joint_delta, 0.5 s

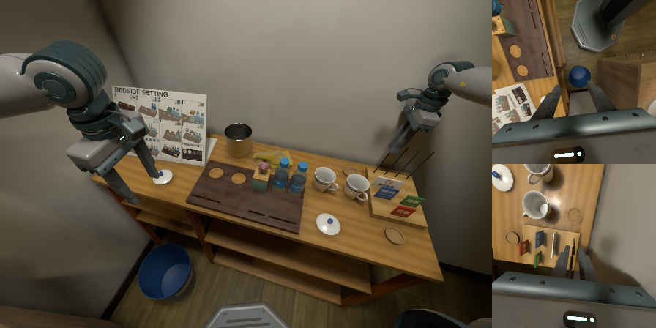R joints 98 65 -106 75 -82 83 -59, 618 -580 164, -1 4 -100, 93 -36 -2, 22. L joints 96 50 -79 136 104 -98 156, 421 216 278, 0 0 -100, -93 36 0, 68. Torso joints 730. Base. Camera 134 -7 654, 67 -5 -74, -7 -100 0

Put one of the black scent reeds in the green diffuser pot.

R496500500499499495499500 B500500500
